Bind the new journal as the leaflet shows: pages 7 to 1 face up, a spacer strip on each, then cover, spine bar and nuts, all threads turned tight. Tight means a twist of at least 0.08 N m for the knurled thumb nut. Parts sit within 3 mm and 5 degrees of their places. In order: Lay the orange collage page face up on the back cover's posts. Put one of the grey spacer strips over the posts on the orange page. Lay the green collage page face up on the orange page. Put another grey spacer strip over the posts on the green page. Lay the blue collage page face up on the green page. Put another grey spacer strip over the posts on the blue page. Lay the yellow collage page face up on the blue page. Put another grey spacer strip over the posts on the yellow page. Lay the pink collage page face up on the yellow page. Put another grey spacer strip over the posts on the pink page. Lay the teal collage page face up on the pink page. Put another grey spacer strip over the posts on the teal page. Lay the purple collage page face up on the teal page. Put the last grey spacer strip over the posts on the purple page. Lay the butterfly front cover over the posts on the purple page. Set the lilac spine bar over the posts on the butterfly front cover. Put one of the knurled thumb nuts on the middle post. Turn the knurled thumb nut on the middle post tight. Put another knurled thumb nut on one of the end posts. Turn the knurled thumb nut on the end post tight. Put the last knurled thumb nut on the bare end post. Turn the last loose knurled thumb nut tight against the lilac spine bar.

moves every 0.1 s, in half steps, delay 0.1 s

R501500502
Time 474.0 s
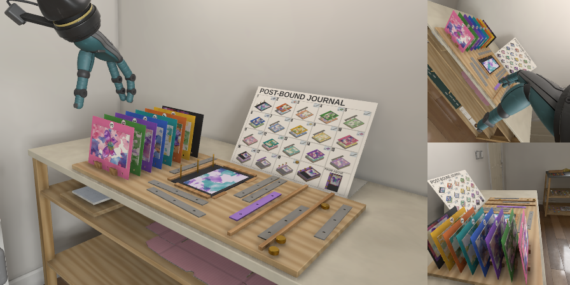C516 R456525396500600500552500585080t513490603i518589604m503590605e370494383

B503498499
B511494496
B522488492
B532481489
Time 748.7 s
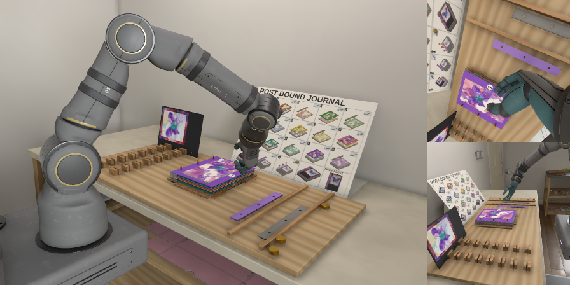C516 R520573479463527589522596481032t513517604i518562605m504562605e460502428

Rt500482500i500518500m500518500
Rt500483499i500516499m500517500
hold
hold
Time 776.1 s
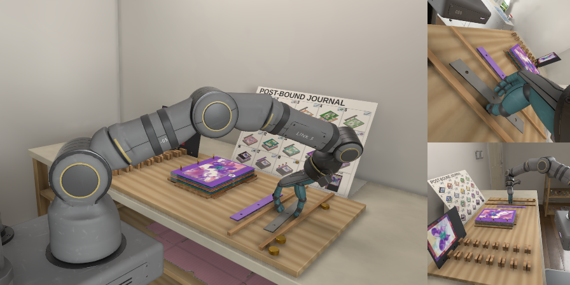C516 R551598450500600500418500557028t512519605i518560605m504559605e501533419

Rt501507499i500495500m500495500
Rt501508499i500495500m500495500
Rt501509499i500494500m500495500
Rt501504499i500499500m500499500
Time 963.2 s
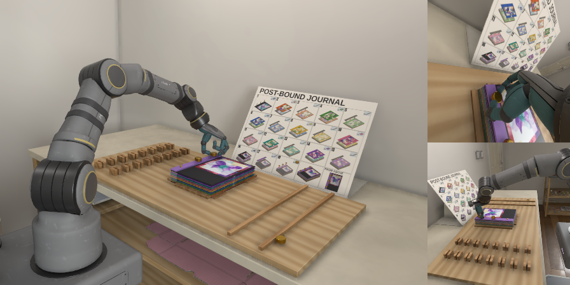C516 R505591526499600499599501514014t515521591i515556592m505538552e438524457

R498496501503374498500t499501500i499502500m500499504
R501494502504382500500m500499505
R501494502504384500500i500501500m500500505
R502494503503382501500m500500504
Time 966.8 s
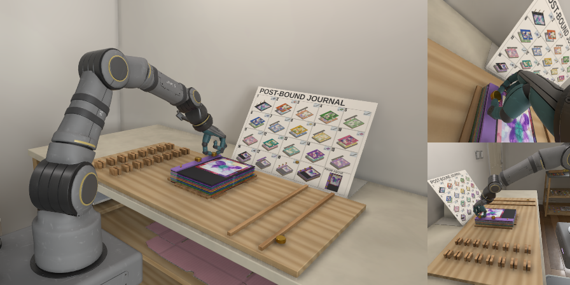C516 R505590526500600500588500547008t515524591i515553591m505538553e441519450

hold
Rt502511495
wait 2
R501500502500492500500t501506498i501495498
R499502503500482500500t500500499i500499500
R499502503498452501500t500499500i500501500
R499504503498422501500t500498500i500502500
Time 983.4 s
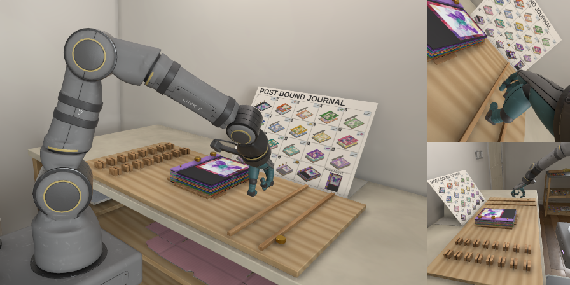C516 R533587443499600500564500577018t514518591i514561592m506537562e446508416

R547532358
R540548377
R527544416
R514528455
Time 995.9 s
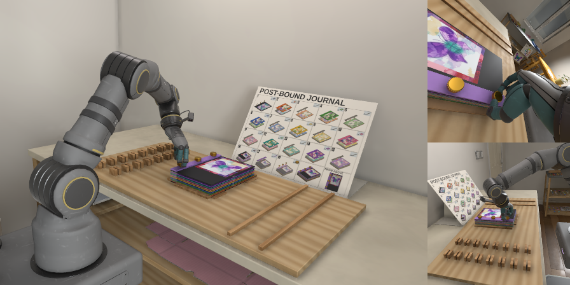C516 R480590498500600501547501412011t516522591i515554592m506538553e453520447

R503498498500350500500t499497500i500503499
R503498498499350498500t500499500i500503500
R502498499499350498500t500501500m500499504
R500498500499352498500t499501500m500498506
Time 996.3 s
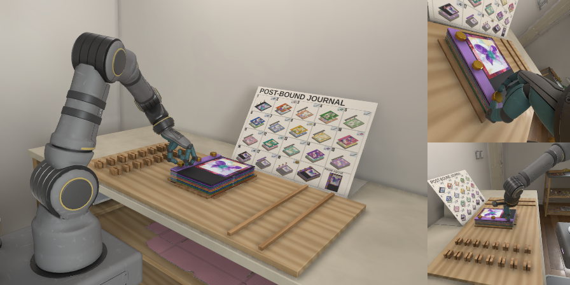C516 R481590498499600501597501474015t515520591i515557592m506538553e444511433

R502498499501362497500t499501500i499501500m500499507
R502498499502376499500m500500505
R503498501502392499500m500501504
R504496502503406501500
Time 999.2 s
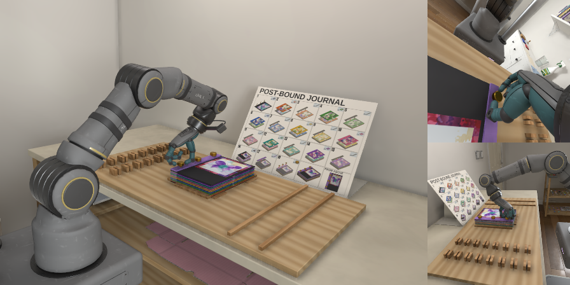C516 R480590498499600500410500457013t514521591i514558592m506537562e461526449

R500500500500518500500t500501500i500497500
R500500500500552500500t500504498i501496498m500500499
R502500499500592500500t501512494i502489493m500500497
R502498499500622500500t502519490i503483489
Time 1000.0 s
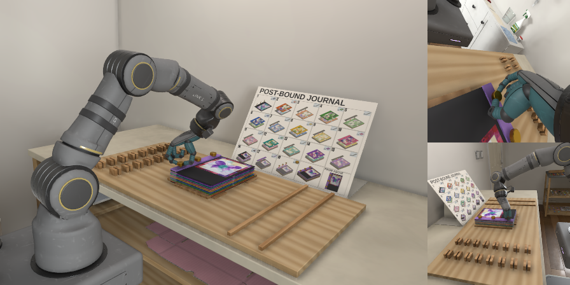C516 R480590499500600500406500535007t514525590i517553591m506537558e456517438

R503498498500644500500t503517491i503484491
R503498498500642500500i503485492m500500498
R503498498500640500500t502515492i503486492m500500498
R501500497500634500500t502514493i503487493
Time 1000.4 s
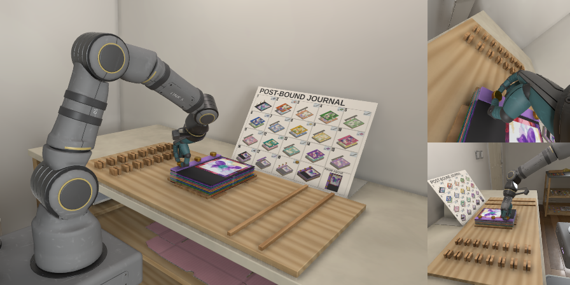C516 R480590498500600499459501591007t515525590i515553591m506537555e444509426

R501500497502622499500m500501498
R501500497502606499500t501513494i501488494
R499498498502590499500t501512494
R500498500502580499500
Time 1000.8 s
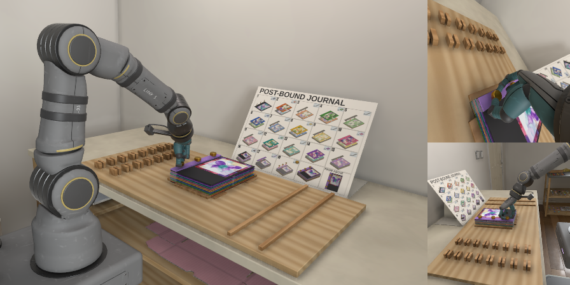C516 R481590498500600499521501598007t515526590i518553591m506538553e434507418

R500498500502576499500
R500498500502574499500
R500500500502582499500
R500498500501590497500
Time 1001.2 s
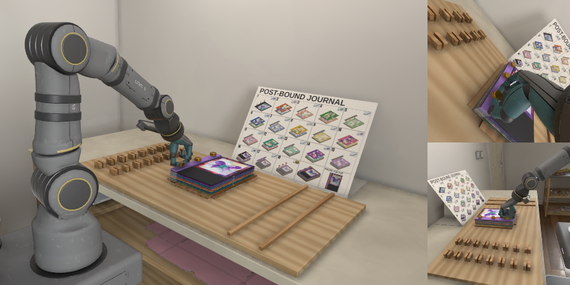C516 R480590497499600499566501575007t515526590i515553591m506538553e430506417

R500498500501606497500
R501498502501620497500
R501498502501632497500
R501498502500638496500
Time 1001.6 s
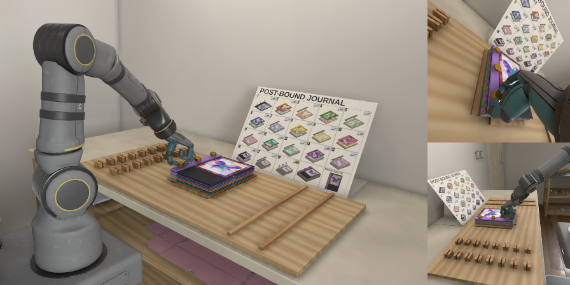C516 R480590497498600500596502530007t515526590i515553591m506538553e433507421

R500498500498642497500e584542594
R500498500498642497500
R500498500497642499500
R499500498497642499500
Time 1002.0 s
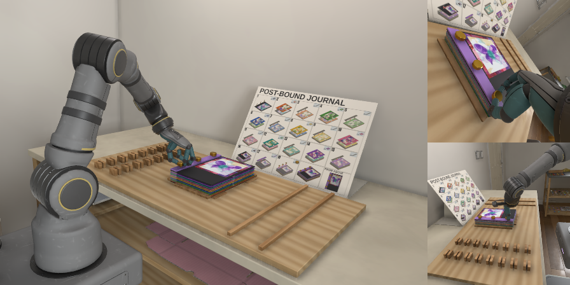C516 R480590498500600501589501455007t515525590i515553592m506538553e446512435

R499500498498642501500t501511495i502488494
R499500498497638502500i502489494e533556567
R500498500497604502500
hold
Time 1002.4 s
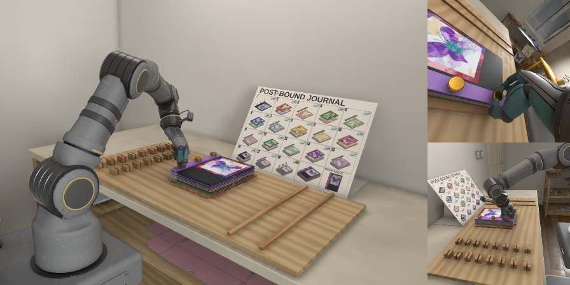C516 R480590498500600501531501405008t515525590i515553592m506538553e454521447

hold
R500498500500508500500
hold
hold
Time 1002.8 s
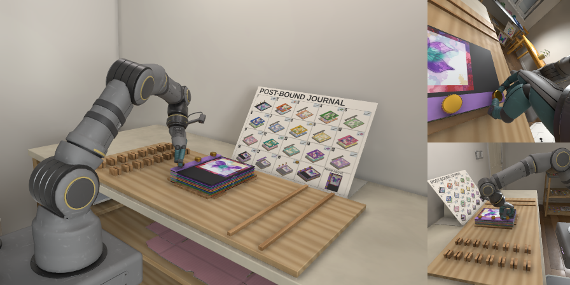C516 R480590498500600500506500400008t514525590i515553592m506538553e455524451

hold
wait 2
R501498497500494500500t501506497i501494497
R501498497500480500500t500501500i500499500
R501498497500444500500t500499500i500501500
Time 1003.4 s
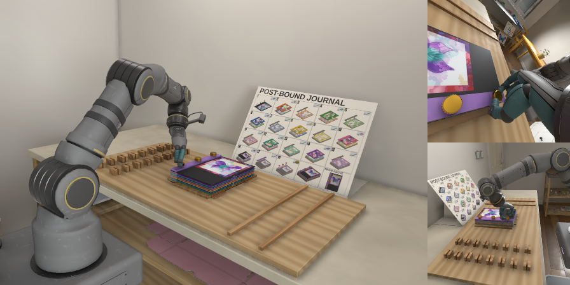C516 R480590498500600500505500400008t515525590i515553592m506538553e455524451

R502498499500406500500t500499500i500502500
R502500499500378500500t500498500i500502500
R502498499500364500500t499497500i500502500
R503498498500360500500i500502500
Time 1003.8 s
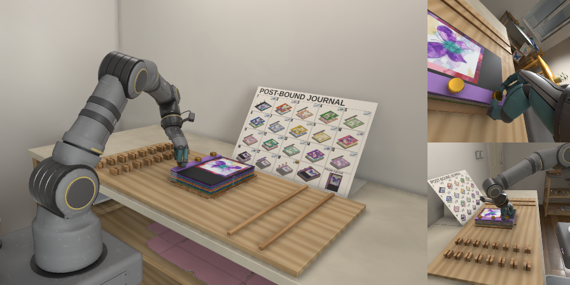C516 R480590498500600500545500411011t515523590i515555592m506538553e451519446

R503498498500358500500t499499500m500499502
R502498499499358498500m500500505
R502498499499358498500m500500505
R502498499501360497500m500500505
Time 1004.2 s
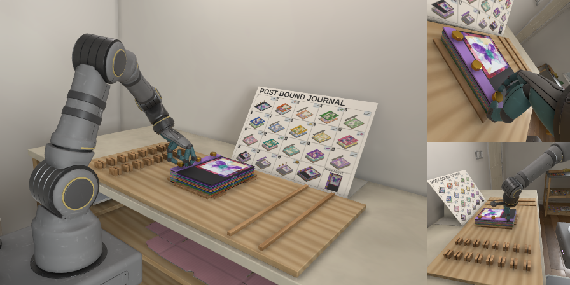C516 R480590498499600500595501469014t514521591i515557592m506537555e442511433

R502498499502366499500m500500504
R500498500502378499500m500499504
R501498502502392499500
R504496502503406501500
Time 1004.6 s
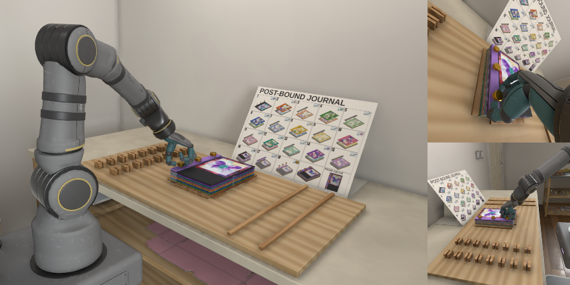C516 R480590497499600499591501542013t514521591i515557592m506537561e432507420

R507496503502416499500
R507496503503422498500
R507498503503422498500
R504498502502422499500
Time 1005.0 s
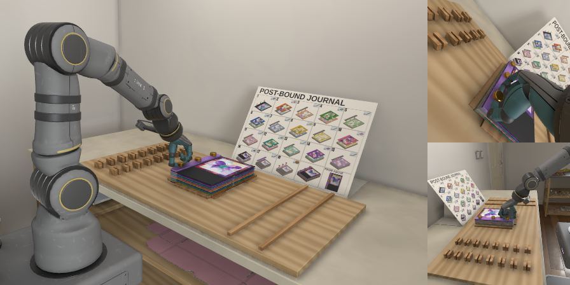C516 R480590497499600499564502577013t514521591i514558592m506536562e431506416

R504498502502410499500
R502498506502396499500
R502496506504378500500
R502496506506368501500
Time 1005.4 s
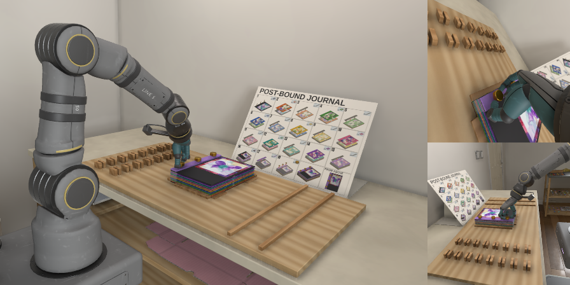C516 R480591497500600498517502599013t514521591i515558592m506536562e435507419

R500496504504360502500
R499498503503358501500
R500500500501356502500
R499500498501356502500
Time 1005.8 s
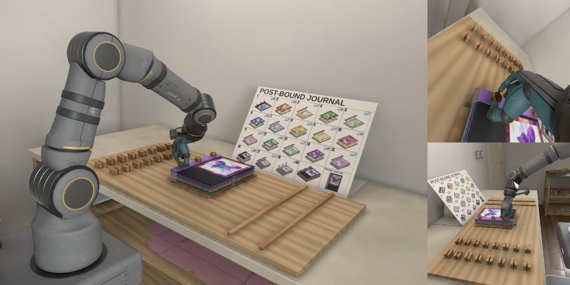C516 R480590498501600500445501584013t514521591i515558592m506536562e445510429

R499502498498356501500
R499502498498358501500
R501502497498358501500
R501500497498362501500
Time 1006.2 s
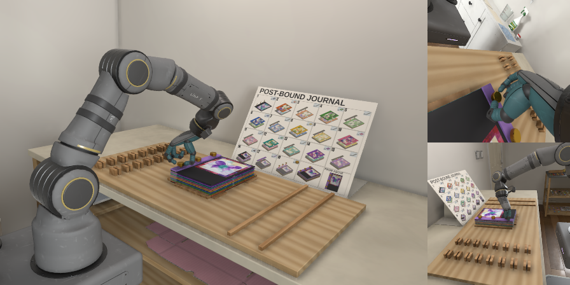C516 R480590498500600500402500519013t514521591i515558592m506536562e456519441

R501500497498398501500
R500498500500440500500
hold
hold
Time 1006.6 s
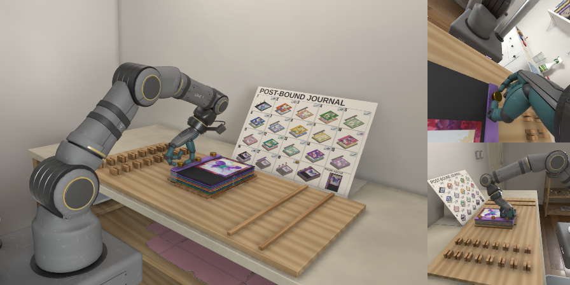C516 R480590498499600500409500459013t514521591i515558592m506536562e459526449

R502500499499498498500
hold
hold
R502500499500502500500t501505500i500495500
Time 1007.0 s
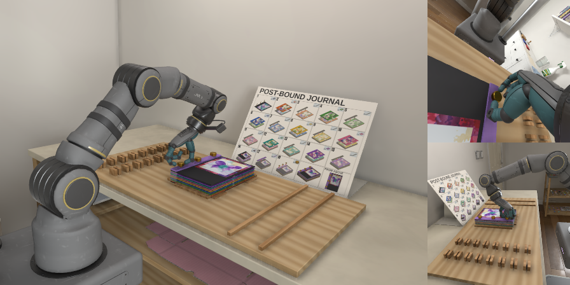C516 R480590498500600500410500456013t514521591i515558592m506536562e459526450

R502498499500504500500
R502498499500508500500i500495500
R500498500500518500500t500504498i501496498
R500500500500554500500t501511494i502489493m500500498
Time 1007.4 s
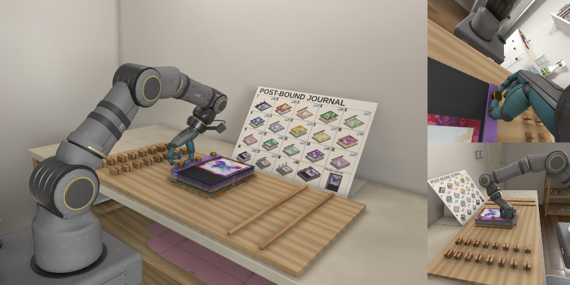C516 R480590498500600500409500458009t514524591i515554592m506536562e459526449

R502500499500592500500t502518490i504483489m500500497
R502500499500622500500i503484490e475452447
R503498501500636500500t503519490i503483490m500500497
R503498501501642502500t504519491i503484491
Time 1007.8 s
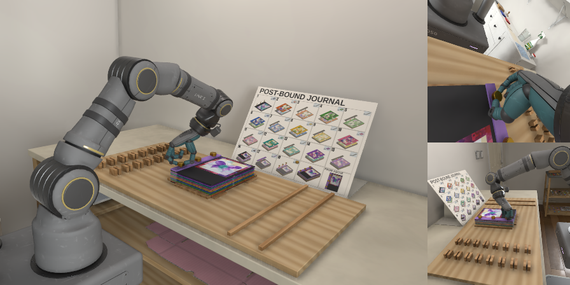C516 R480590498501600500400501506007t513525590i516552591m506536559e458522444

R503498498501642502500t504518491m500500497
R503498498501644502500t505516492i501486492
R503500498501644502500i502487493m500500497
R503500498501644502500t504514493
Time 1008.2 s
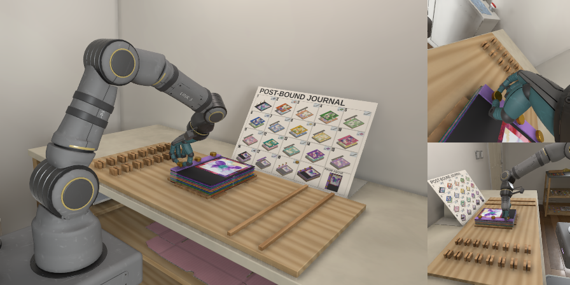C516 R480590498501600500434501575007t513525590i515552591m506537556e450513433

R502500496501640502500i501488494m500500498
R500500496500632500500t505512494m500501498
R500500496500620500500t505512495i498489494
R501500497502604499500
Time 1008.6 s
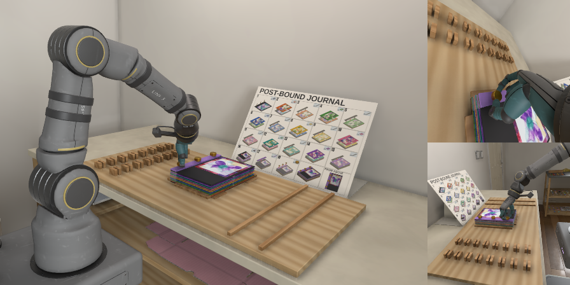C516 R481590498500600499504501600007t513525590i517553591m506537553e438507422

R499500498502590499500i500489495
R499500498502580499500
R498500501502574499500
R498500501502574499500
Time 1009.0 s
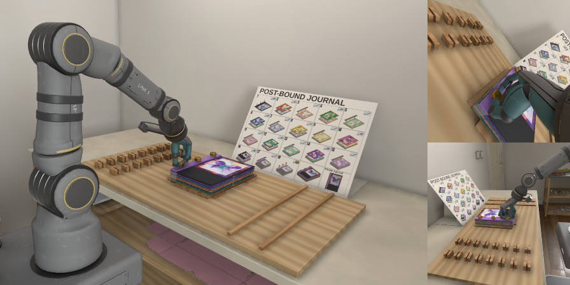C516 R481590497499600499553501585007t515525590i516554592m506538553e432506416

R498500501501582497500
R500500500501592497500
R501500502501608497500
R501500502500622496500
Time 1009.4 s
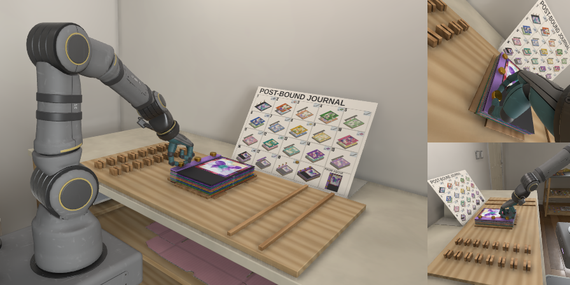C516 R480590497498600500585502552007t514526590i516554592m506538553e431506418

R501500502500632496500t503512494i501487493
R501500502500638496500
R502500499499642498500
R500500500499642498500
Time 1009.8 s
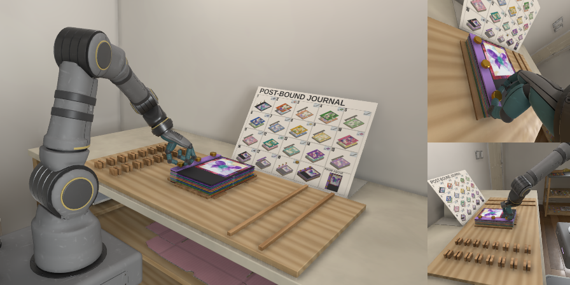C516 R480590497499600501599501483008t515525590i515553592m506538553e438508428

R500500500497644499500
R500500500497644499500
R500500500496644500500e555564579
R500500500496638500500
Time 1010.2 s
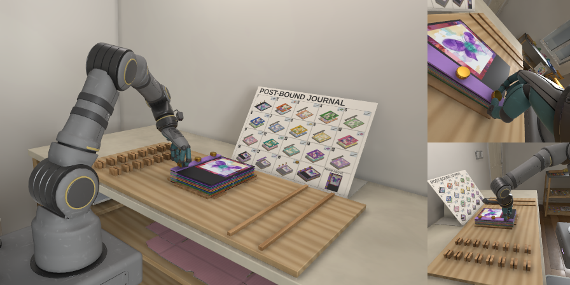C516 R480590497500600502557502418008t516525590i515553592m506538553e447516443

R503500501496602500500
R502500499497560499500
hold
hold
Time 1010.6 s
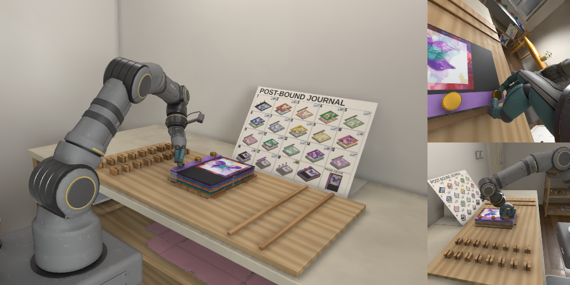C516 R479590498500600500507500400008t516525590i515553592m506538553e454524451

hold
hold
R503500498498492501500t501507497i501493497
R503500498498480501500t500501500i500499500
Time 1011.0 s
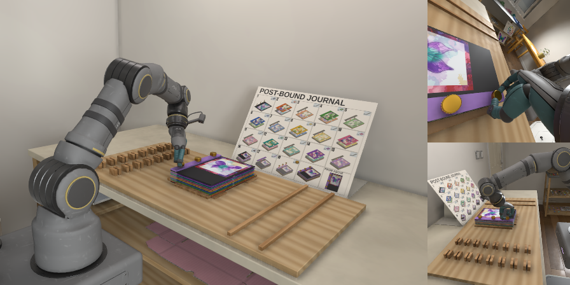C516 R479590498501600500505500400008t516525590i515553592m506538553e454524451

R503500498498444501500t500499500i500501500
R505500497500406500500t500498500i500502500
R503500498500378500500t500498500i500502500
R503498498500364500500t499497500i499503500
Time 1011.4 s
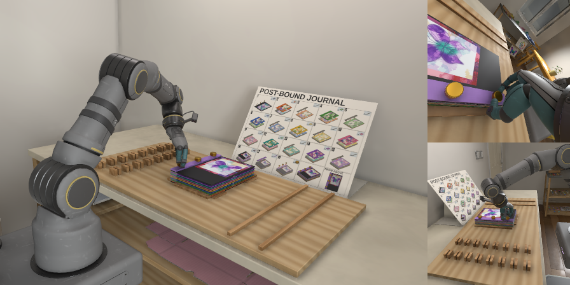C516 R480590498500600500537500407010t516523590i515555592m506538553e452521449

R502498499500358500500
R502498499500356500500
R502498499499356498500m500499504
R502498499499358498500t499500500m500500505
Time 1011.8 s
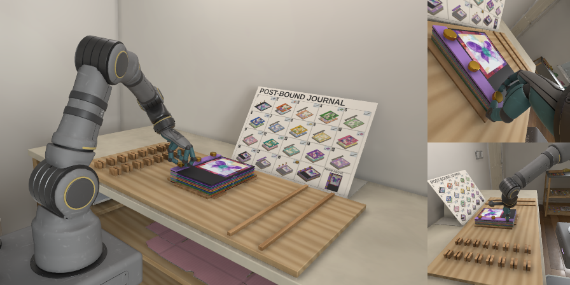C516 R480590498499600500591501460014t515521590i514558592m506537553e444512437

R502498499499362498500m500500506
R502498499500366500500m500500505
R502498499502378499500m499500504
R501498502503390501500m499500503
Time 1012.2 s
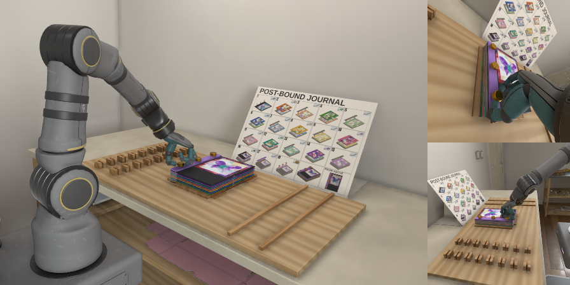C516 R480591497499600498594502535014t514521590i514558592m506537560e434507422

R504496502504404500500m500500502
R507496503504416500500
R507496503503422498500
R507496503502424499500
